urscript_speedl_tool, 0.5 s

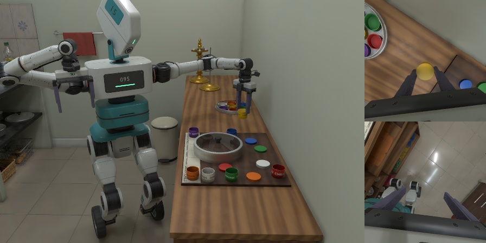R -467 466 1313, 0 100 0, -91 0 -42, 128. L 334 626 1679, 1 100 0, 60 0 -80, 58. Base. Camera 1491, 0 38 92, 100 1 0

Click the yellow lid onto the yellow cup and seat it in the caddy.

speedl(in_tool([0.000, 0.000, 0.000, 0.00, 0.00, 0.00]), a=5) # right
rq_move(0) # right
speedl(in_tool([0.141, -0.195, 0.000, 0.00, 0.00, 0.00]), a=5) # left
rq_move(159) # left
set_base([0.000, 0.000, 0.000])
